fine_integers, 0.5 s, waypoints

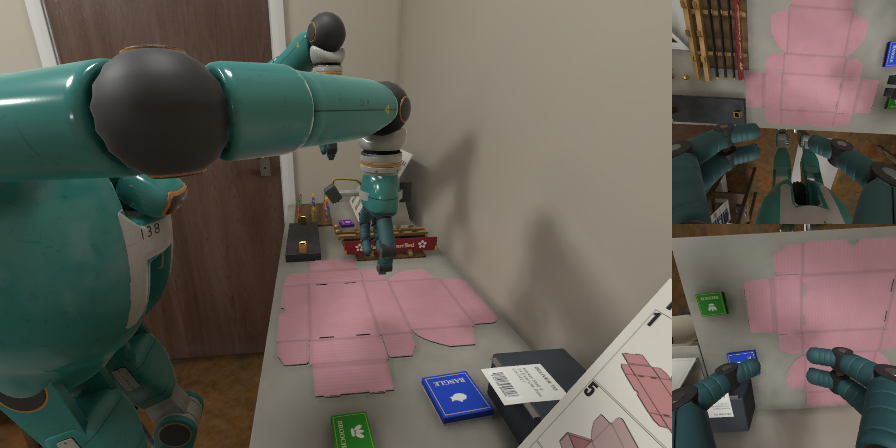R 536 -149 180, -1 1 -100, 0 100 1, 45, tips 0 -32 133, 12 29 130, -12 29 130. L 481 105 316, 0 0 -100, 0 -100 0, 47, tips 0 33 133, 12 -31 131, -12 -31 131. Base. Camera 430 -646 425, 8 94 -33, 100 -9 -2
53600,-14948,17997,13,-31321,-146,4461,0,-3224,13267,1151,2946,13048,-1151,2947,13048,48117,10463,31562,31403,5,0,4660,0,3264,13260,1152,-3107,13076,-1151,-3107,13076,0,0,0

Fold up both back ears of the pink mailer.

57851,-14891,12281,14,-31388,-196,3431,0,-2389,13052,1151,2240,12847,-1152,2240,12846,48104,10455,31490,31402,6,-21,3235,0,2362,12863,1152,-2079,12748,-1152,-2079,12748,2,-11,-1
